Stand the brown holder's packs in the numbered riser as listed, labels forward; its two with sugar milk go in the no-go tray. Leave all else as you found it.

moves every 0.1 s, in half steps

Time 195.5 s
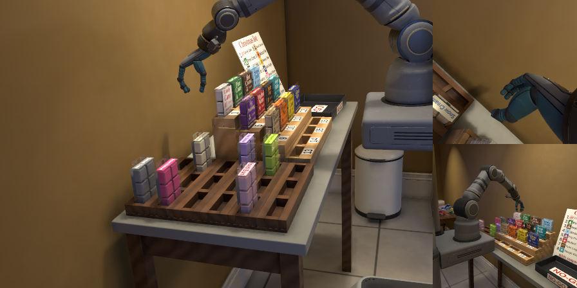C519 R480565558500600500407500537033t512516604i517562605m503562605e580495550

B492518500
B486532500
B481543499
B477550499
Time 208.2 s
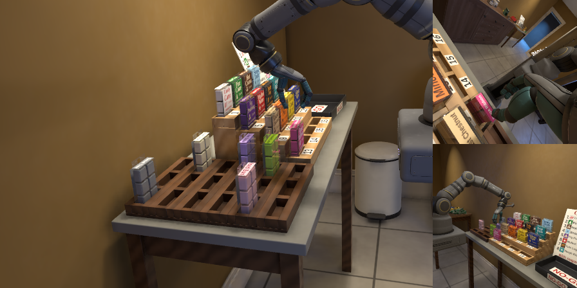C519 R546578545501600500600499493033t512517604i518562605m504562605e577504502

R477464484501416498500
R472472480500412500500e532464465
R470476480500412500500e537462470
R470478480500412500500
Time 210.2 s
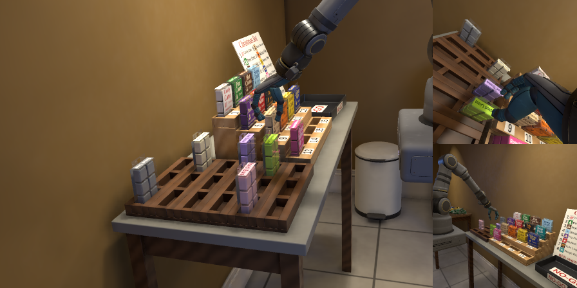C519 R527581521501600500413500550033t512517604i518562605m504562605e608482495

R499532502499456502500
R500518500500476500500
hold
hold
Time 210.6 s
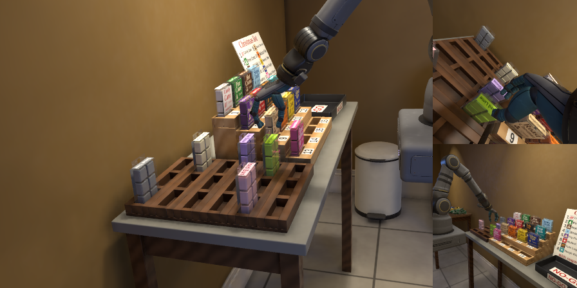C519 R527584521500600501407500537033t512517604i518562605m504562605e606482498

hold
hold
R499518502
R500536500498500499500
R500552500
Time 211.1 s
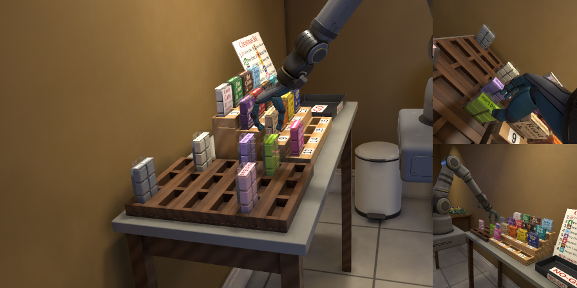C519 R527587521500600500407500537033t512517604i518562605m504562605e603483497

R499556502
R499550502499498502500
R499540504
R501524502
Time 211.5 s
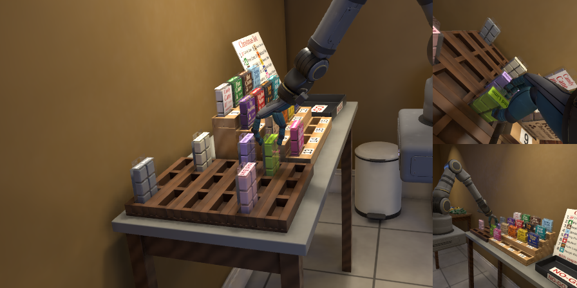C519 R526596521500600499407500536033t512517604i518562605m504562605e595488490

hold
R500502500
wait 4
R499500502
hold
hold
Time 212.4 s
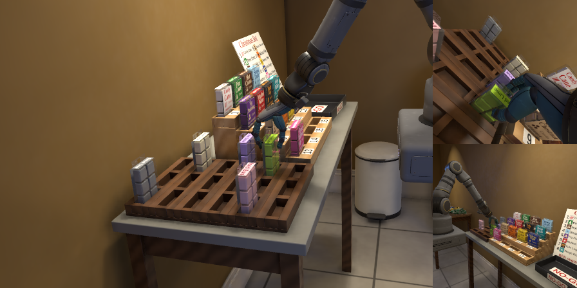C519 R526597521500600499407500536033t512517604i518562605m504562605e593489489

R501500502t500506500i500495500m500494500
Rt500512500i500489500m500489500
Rt500509500i500490500m500491500
Rt501504499i500498499m500499499
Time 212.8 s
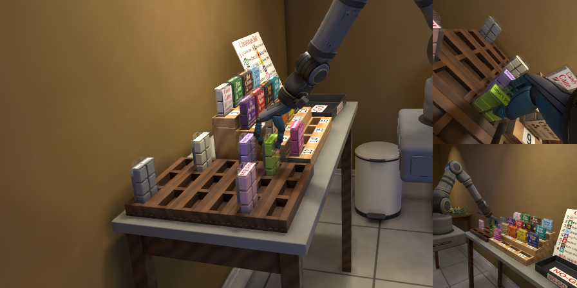C519 R527597521500600499407500536021t512521605i518556606m504556606e593489489

Rt501509497i499497498m500500498
Rt502514496i499495498m500498498
R500486500
R500464500500502500500t501512497i500492498m500495499
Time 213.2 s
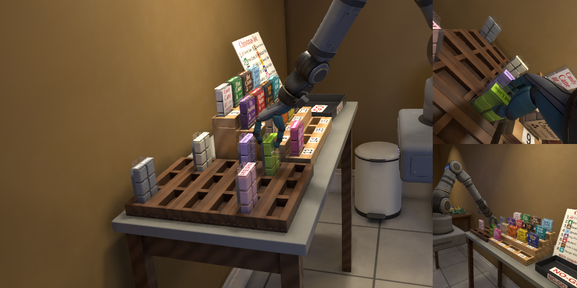C519 R527596521500600499407500536021t513524604i517557605m504557605e594489489

R499438502500512500500i500491498
R499420504500530500500m500494498
R498408501498546499500
R498402499496558499500
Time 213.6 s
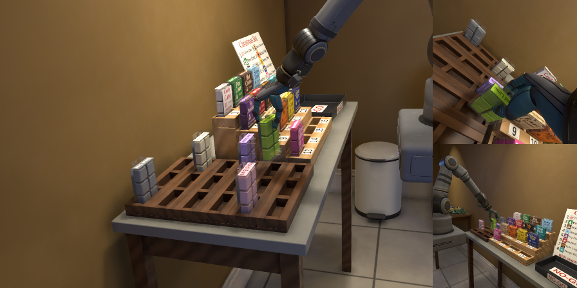C519 R526582521500600499416500554020t513524604i518557605m504557605e604483492

R500400500496564499500
R501400502496566499500
R501402502496568499500
R499404504496570499500
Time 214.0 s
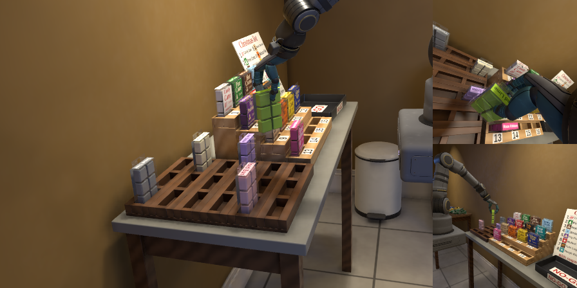C519 R527564521499600496445502583020t513524604i518557605m504557605e612480493

R498410506498572499500
R499416510498574499500
R501430519498576501500
R502452530498580501500
